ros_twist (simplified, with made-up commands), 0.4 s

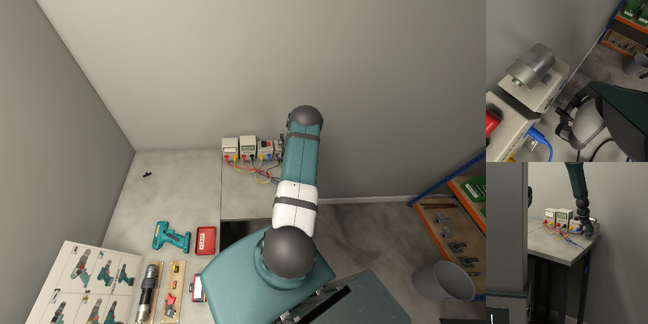R 529 -368 33, 50 35 -79, -28 -80 -53, 0, tips 20 35 106, 19 55 108, 6 45 62. Base. Camera 6 138 950, 53 -28 -80, -47 -88 0

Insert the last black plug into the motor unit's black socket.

twist: {linear: {x: 0.011, y: -0.005, z: 0.000}, angular: {x: 0.00, y: 0.00, z: 0.00}}
gripper: {position: 0.001}
thumb: {thumb_x: -0.004, thumb_y: 0.000, thumb_z: 0.000}
index: {index_x: 0.000, index_y: 0.000, index_z: 0.000}
middle: {middle_x: 0.000, middle_y: 0.000, middle_z: 0.000}
cmd_vel: {linear: {x: 0.000, y: 0.000}, angular: {z: 0.000}}
